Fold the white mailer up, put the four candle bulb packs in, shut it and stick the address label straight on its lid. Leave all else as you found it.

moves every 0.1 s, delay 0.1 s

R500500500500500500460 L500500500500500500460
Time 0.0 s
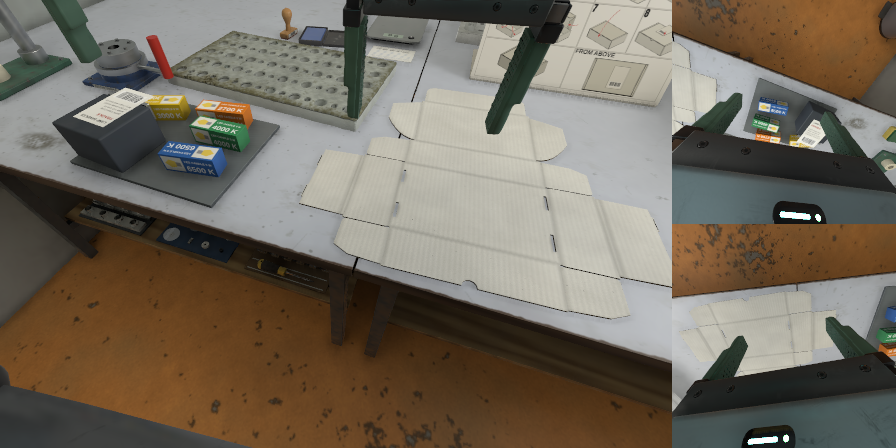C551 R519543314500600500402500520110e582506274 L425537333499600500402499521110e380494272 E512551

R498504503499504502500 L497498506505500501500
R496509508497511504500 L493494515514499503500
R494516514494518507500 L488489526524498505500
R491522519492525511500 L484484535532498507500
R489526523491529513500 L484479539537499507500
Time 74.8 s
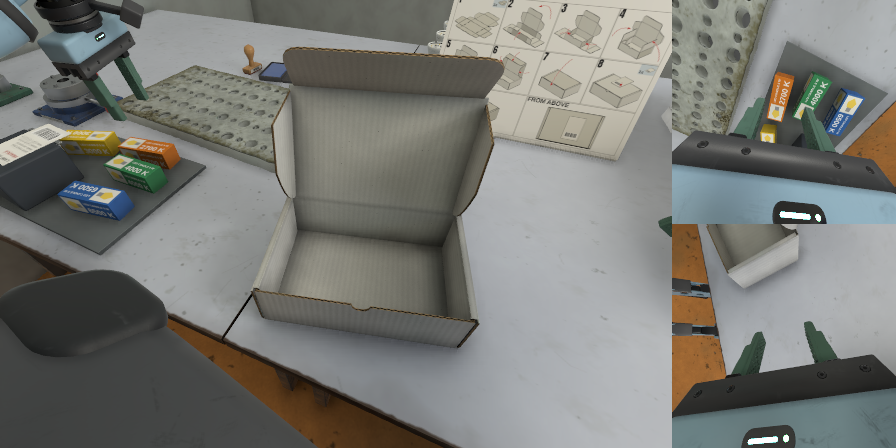C548 R583564297454586519538500592056e619524211 L410569381503599510475511404052e376541310 E533548

hold
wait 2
L497508503498500500500
L493517505497500501500
L490525508495500502500
L488528509494500502500
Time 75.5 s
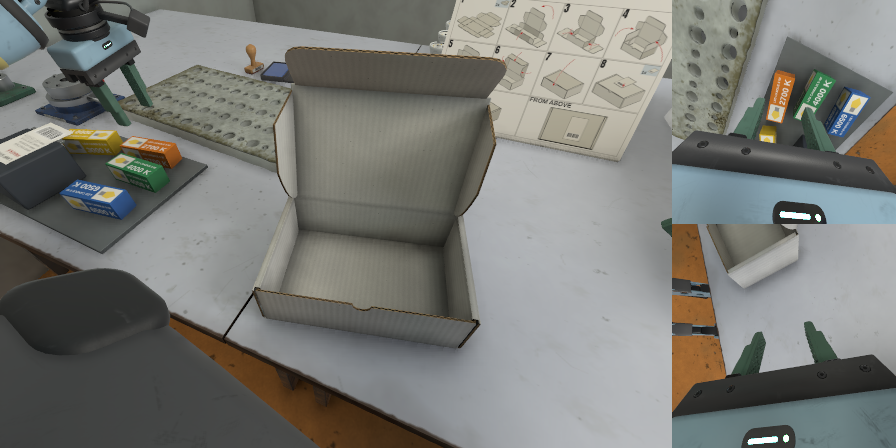C548 R583564297454586519539500592056e619524211 L409574382502600507474507404052e377542311 E533548

L490525508495501501500
L492517506497501501500
L496509503
hold
hold
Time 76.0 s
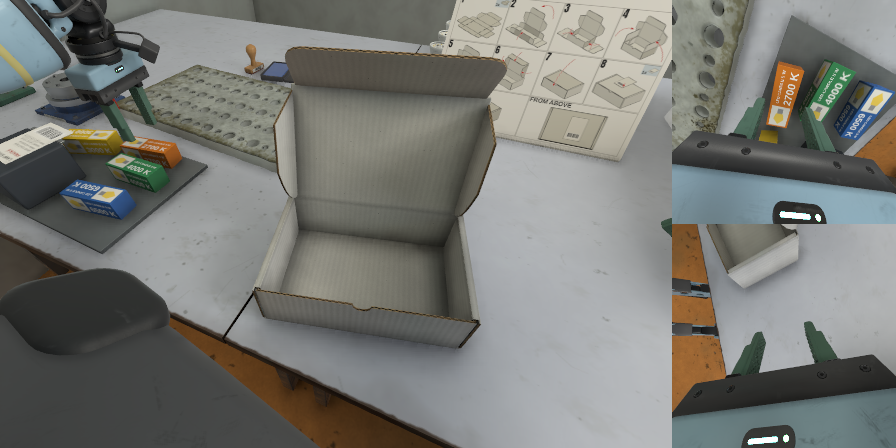C548 R583564297454586519539500592056e619524211 L405584386500600500473500404052e380543314 E533548

hold
hold
hold
L500499500
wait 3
L499512501
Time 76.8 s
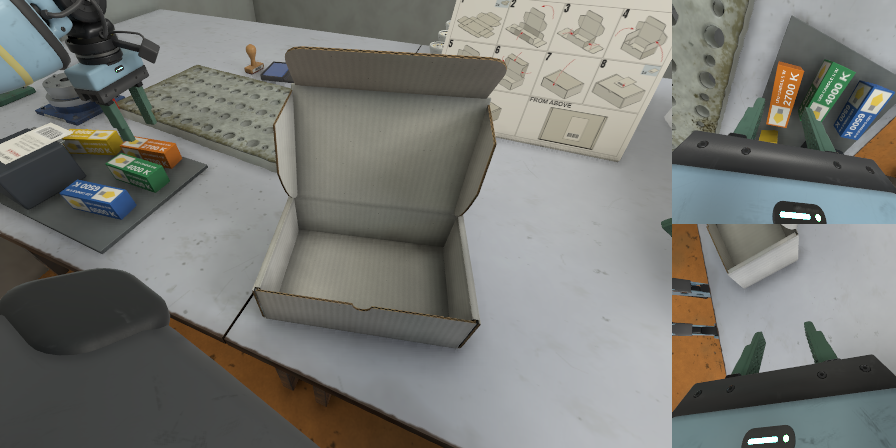C548 R583564297454586519539500592056e619524211 L405583386500600500474500404052e379543314 E533548

L498525503
L498530502
L499526501
L500515500
hold
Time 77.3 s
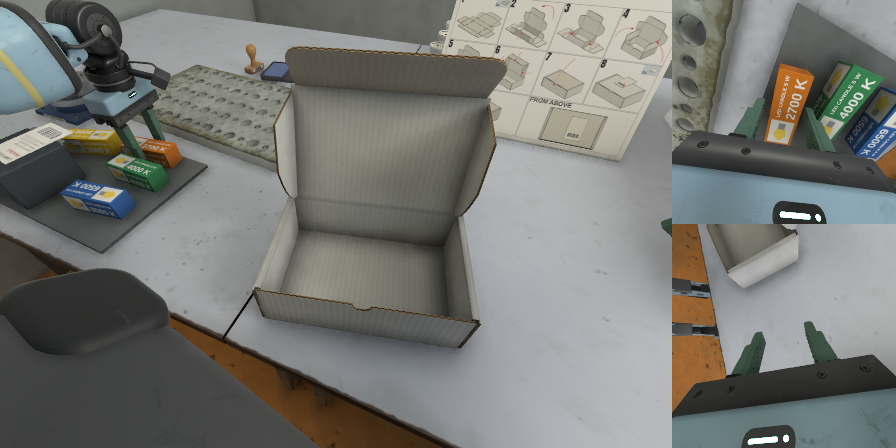C548 R583564297454586519539500592056e619524211 L404596386500600500473500404052e379545313 E533548

hold
hold
L500500500500500500479
hold
hold
hold
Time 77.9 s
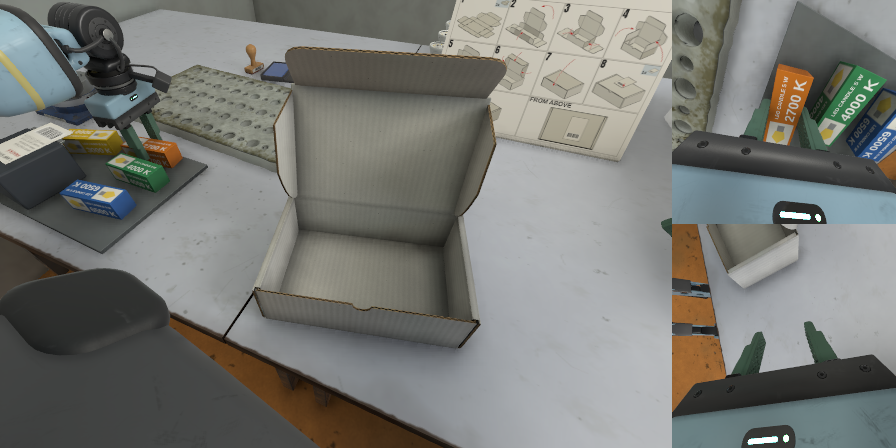C548 R583564297454586519539500592056e619524211 L404596386500600500473500404037e379546313 E533548

hold
L500500500499500500493
L500494500499500500504
L500482500
L500469500
L501458499
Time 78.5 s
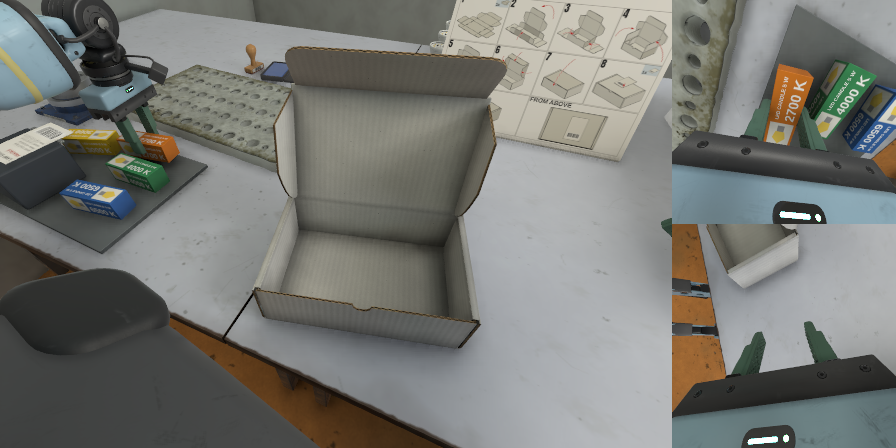C548 R583564297454586519539500592056e619524211 L404591386500600500473500404037e379545314 E533548

L504457495
L509465488
L518476477
L528486465500499500500
L536494456500498500500
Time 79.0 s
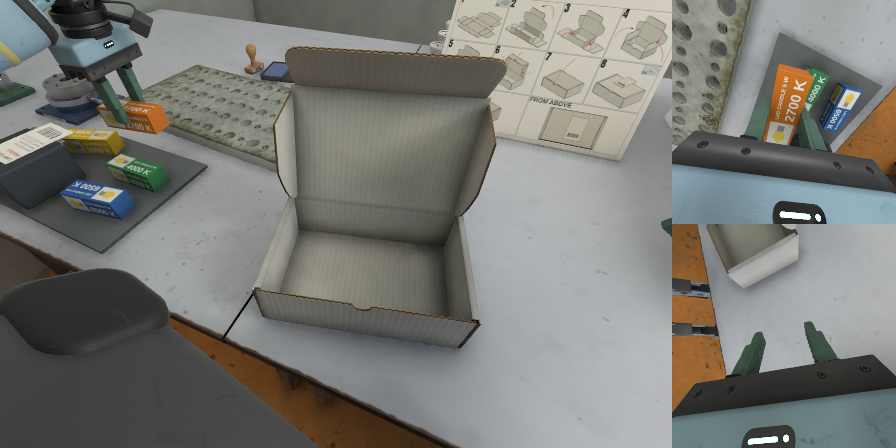C548 R583564297454586519539500592056e619524211 L410572379500600500474500403037e379542314 E533548

L539498451499498500500
L541500450499498499500
L542501449499497499500
L542501449
L542501449499498500500
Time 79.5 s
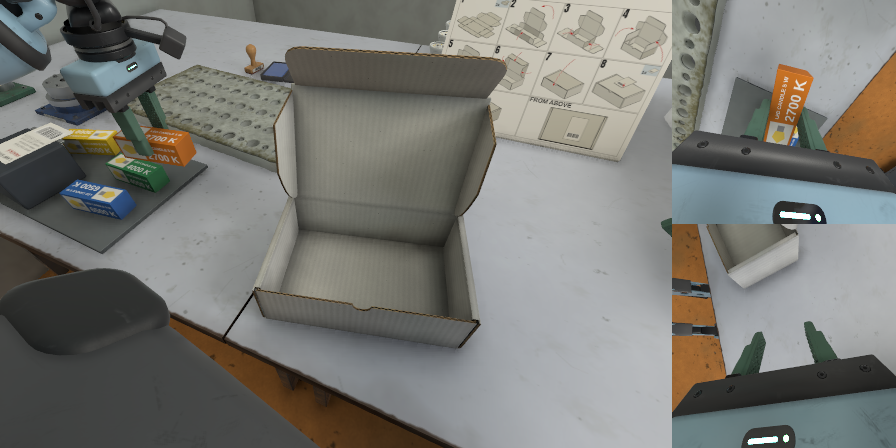C548 R583564297454586519539500592056e619524211 L431571352499600501478501402037e374542308 E533548

Re499500500 L543501449499498500500e509497510
L544501450499498499500e514496516
L547500453499498499500e525497524
L550501457500498499500e534497530
L554501463501498499500
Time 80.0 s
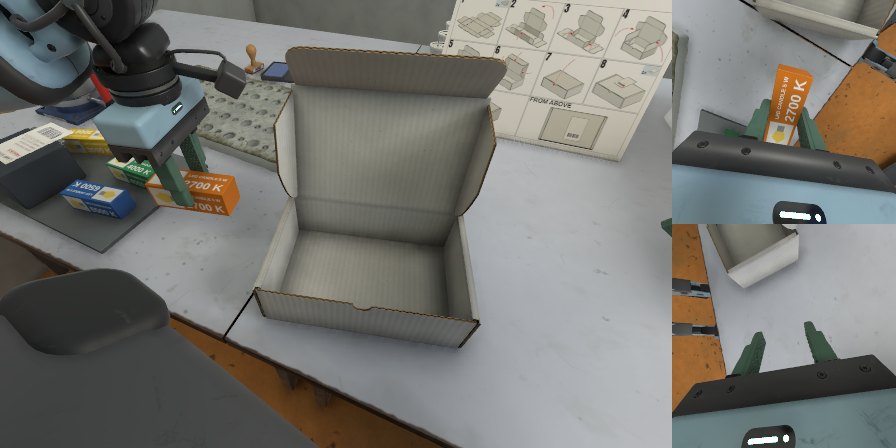C548 R583564297454586519539500592056e619524211 L455571326500600501482501402037e381541315 E533548

L558502469502499499500
L562503475503499499500
L563502482504499499500e569489527
L564502489505500499500e568481518
L565502494506500498500e566483511
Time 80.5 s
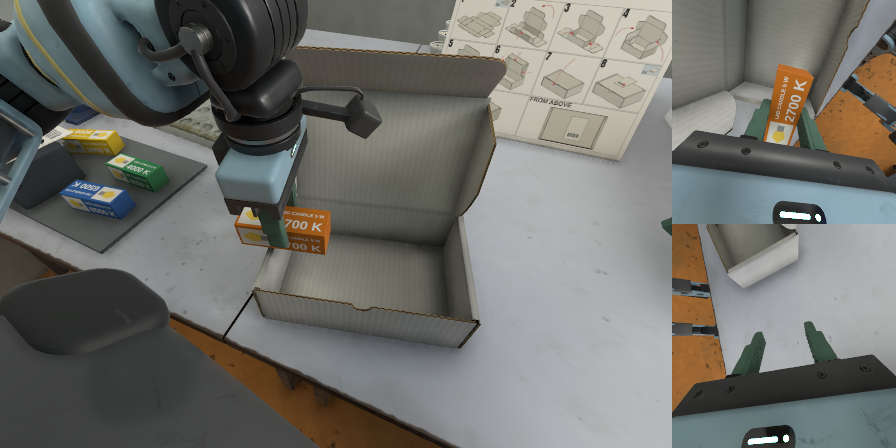C548 R583564297454586519539500592056e619524211 L487572312500600507484507402037e413537333 E533548

L565502496506500498500e563479504
L562502498505500498500e559481498
L553502499505500498500
L540501499504500498500
L524500500
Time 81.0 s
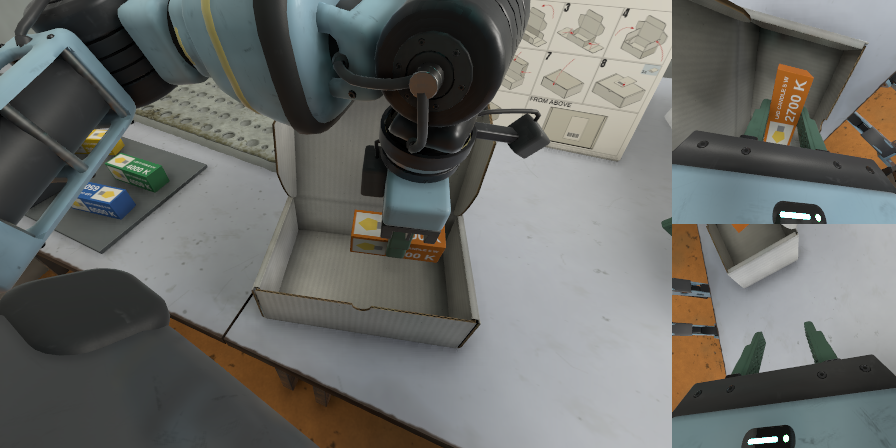C548 R583564297454586519539500592056e619524211 L519573310502598517484517403037e446528334 E533548

L510500501
hold
hold
hold
L500511503
L501523506
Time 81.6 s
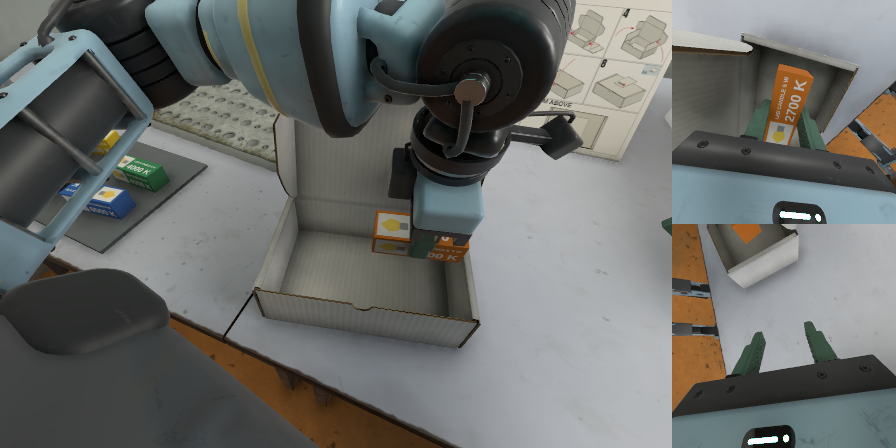C548 R583564297454586519539500592056e619524211 L523573310503598518484519403037e452528333 E533548

L502533509
L502537510501500500500
L501534509
L501526506
L501520504e498508501
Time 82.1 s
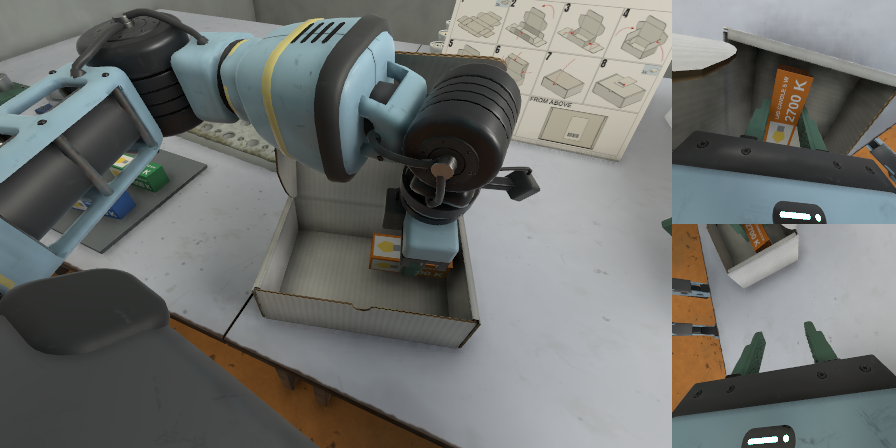C548 R583564297454586519539500592056e619524211 L524590315503598519484519403037e451537335 E533548

L500515503e500505500
L500509502e500503500
hold
hold
hold
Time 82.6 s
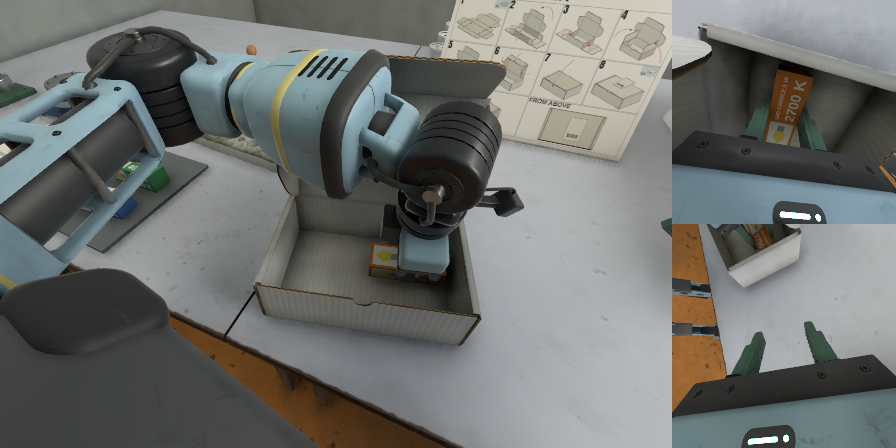C548 R583564297454586520539500592056e619524211 L525596316503598519484520403037e451540335 E533548

hold
L500501501
hold
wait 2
L500500501
hold
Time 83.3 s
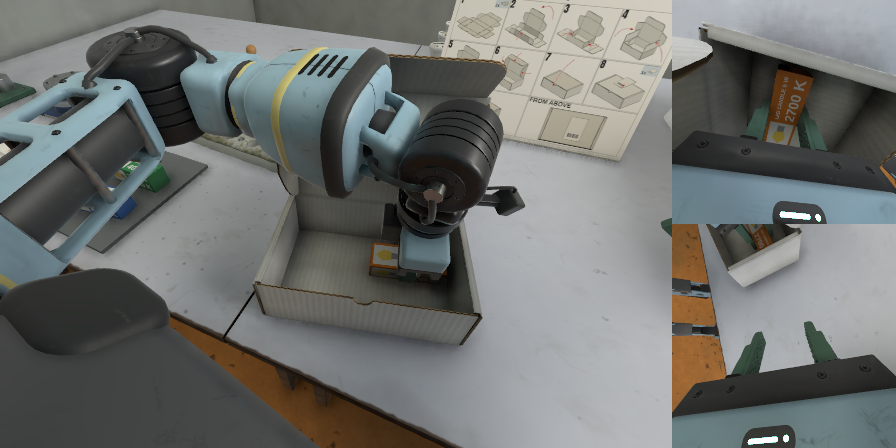C548 R583564297454586519539500592056e619524211 L525596316503598519484519403037e451540335 E533548

hold
hold
L500501500500500500514
hold
hold
hold
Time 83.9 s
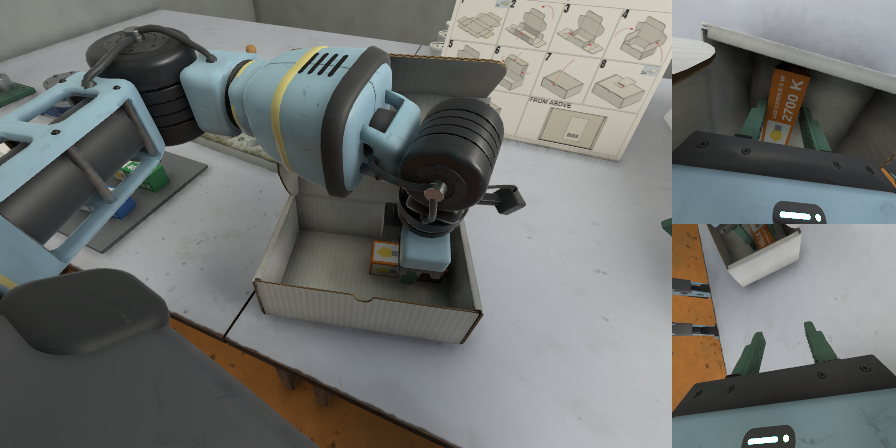C548 R583564297454586519539500592056e619524211 L525595316503598519484519403051e451540335 E533548

hold
L499494498
L498483495
L497468492
L496456489
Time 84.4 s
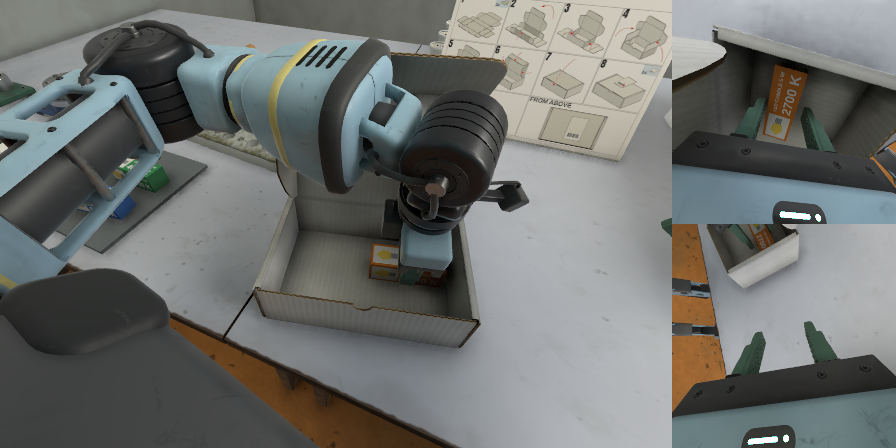C548 R583564297454586519539500592056e619524211 L524592315503598519484519403051e451538335 E533548

L489459489499500500500
L479471492498500501500
L463484497496500501500
Re500500500 L449492500495500501500e449499503
L439496502494500501500e437503500
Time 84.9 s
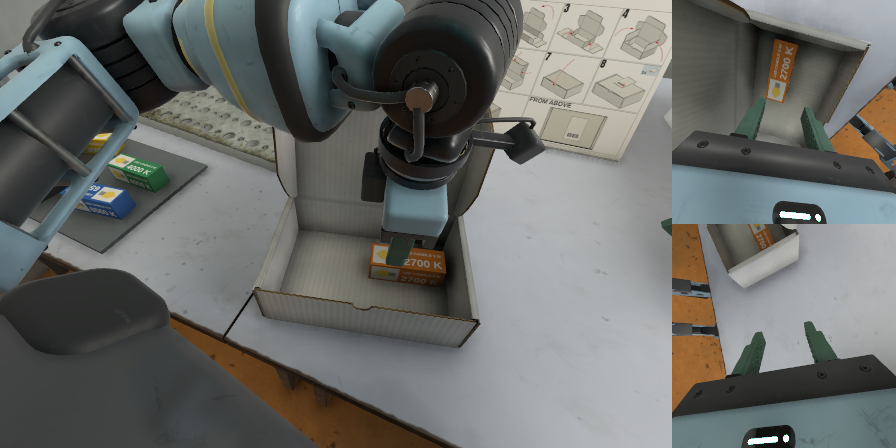C548 R583564297454586519539500592056e619524211 L514575311503599516484517403051e443530335 E533548

L435497503494500501500e432505494
L434497505494500502500e429508488
L433497508494501502500e428510481
L435498514495502501500e428512472
L437499520496503501500e432512465
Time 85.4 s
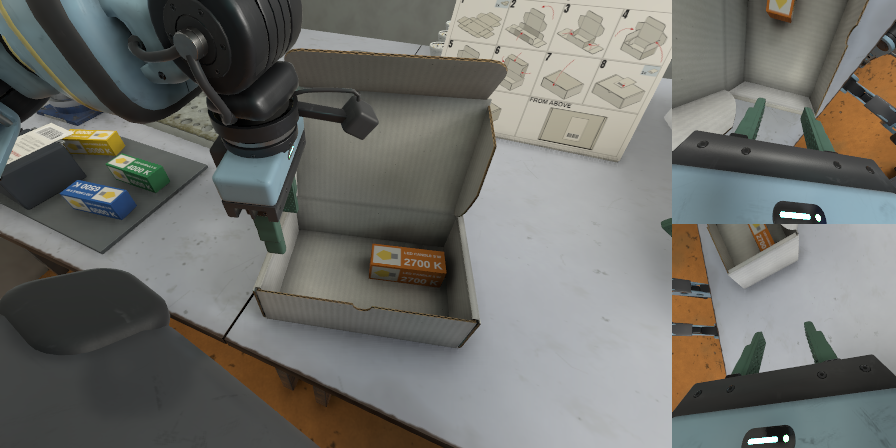C548 R583564297454586519539500592056e619524211 L480572313501600506484506402051e406533330 E533548

L439499526496503501500
L441499532497504501500
L445499538498505501500
L448500542499505501500
L450500545500505501500
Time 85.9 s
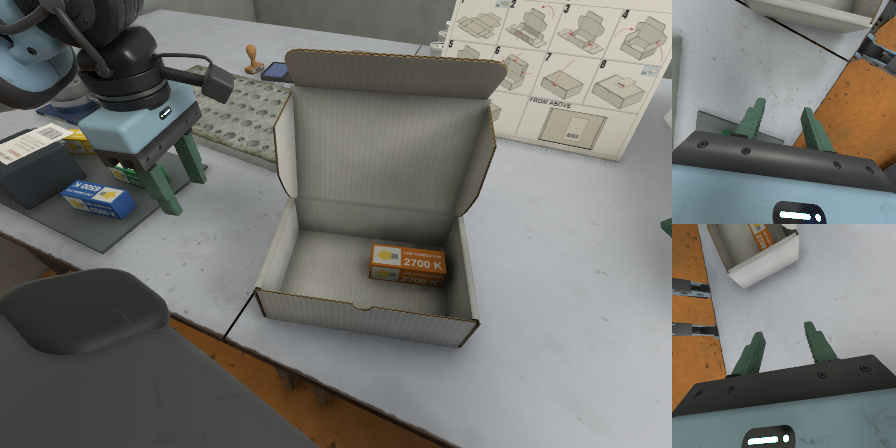C548 R583564297454586519539500592056e619524211 L448572329501600500477500403051e376540310 E533548

L451500546501506501500
L452500546501506501500
L451501547501505501500
L452502547501505500500
L455504544500506500500
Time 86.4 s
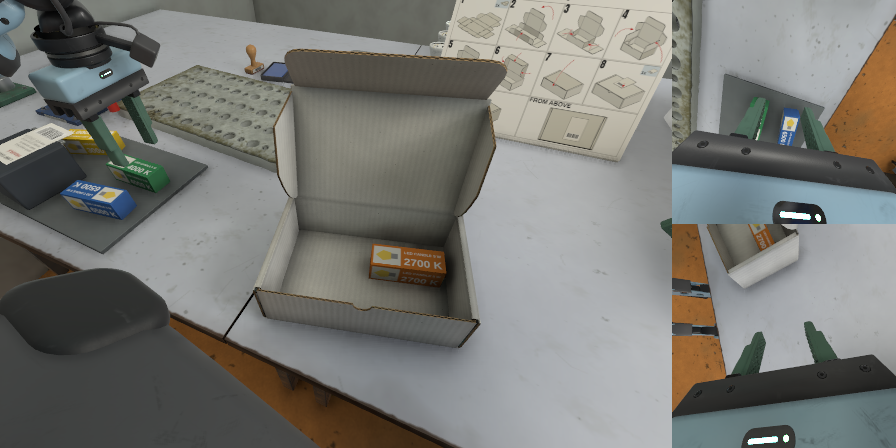C548 R583564297454586519539500592056e619524211 L421572353500600500467500406051e369541302 E533548

L463510536500505501500
L476518525501503501500
L487523514
L495526505
L498520501
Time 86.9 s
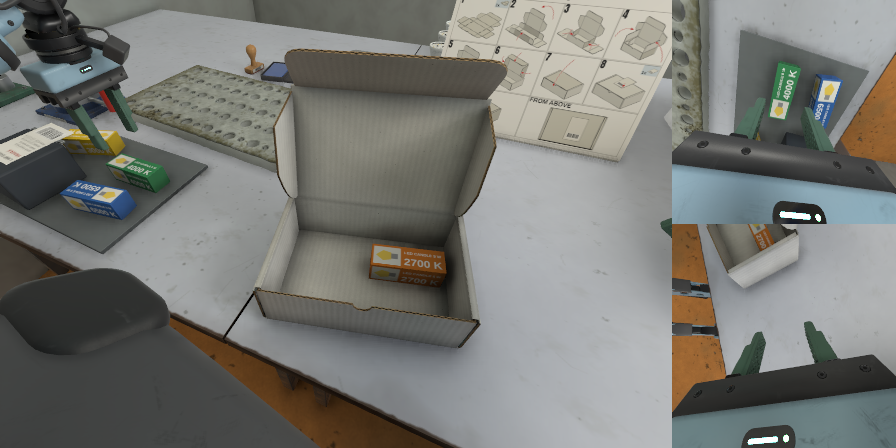C548 R583564297454586519539500592056e619524211 L405578369500600499460500408051e370542303 E533548

L500509501
L501502501
hold
L500500500
L496504502
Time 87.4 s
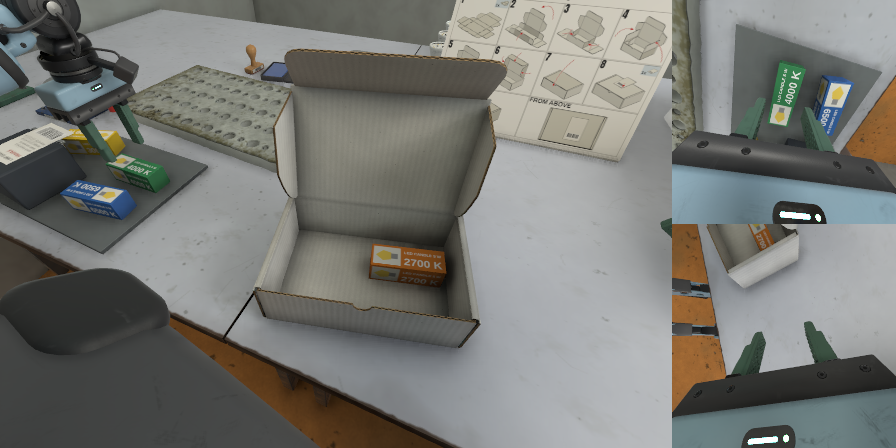C548 R583564297454586519539500592056e619524211 L404584369500600500460500408051e369542302 E533548

L492511504
L490517504
L492521503
L496521502
L498519501
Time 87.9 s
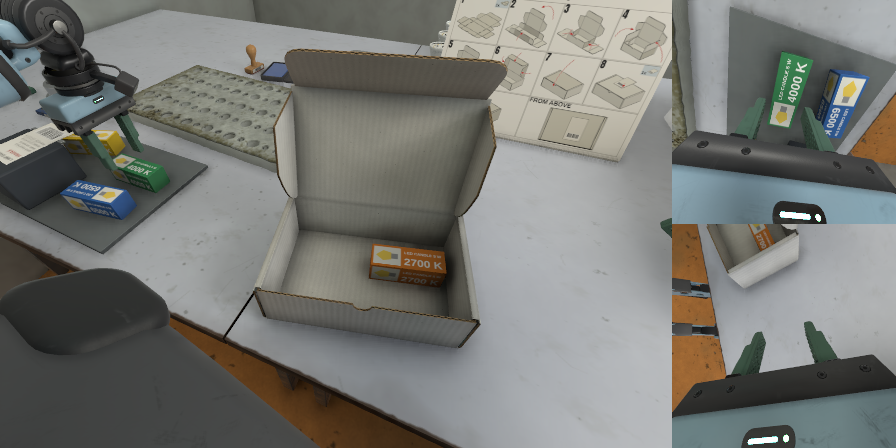C548 R583564297454586519539500592056e619524211 L401590371500600500460500408051e369543301 E533548

L499513500
L500506500
hold
hold
L500500500500500500480
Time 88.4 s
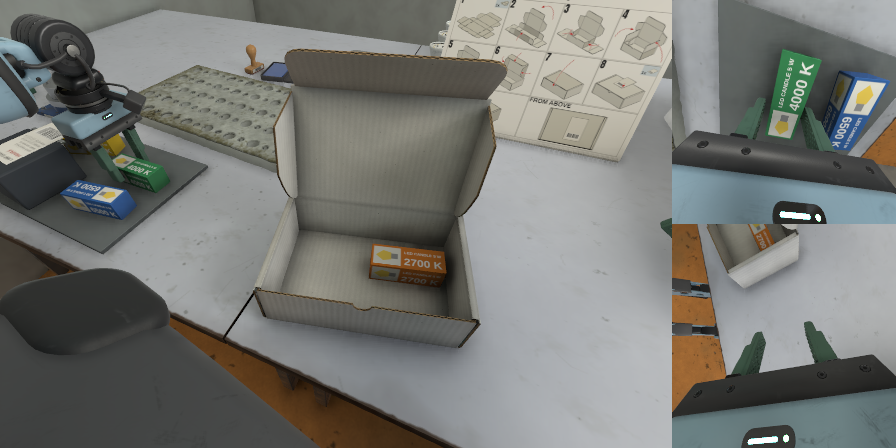C548 R583565297454586519539500592056e619524211 L400596371500600500460500408051e368543301 E533548

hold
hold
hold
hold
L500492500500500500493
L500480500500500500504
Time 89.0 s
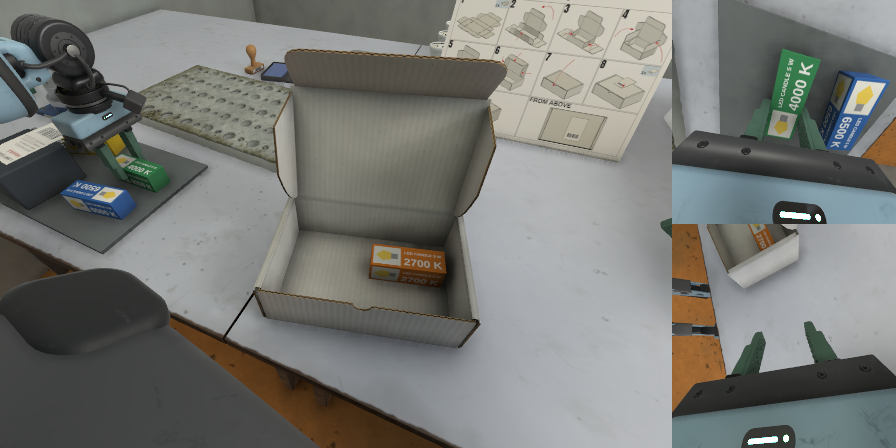C548 R583565297454586519539500592056e619524211 L400596371500600500460500408037e368543301 E533548

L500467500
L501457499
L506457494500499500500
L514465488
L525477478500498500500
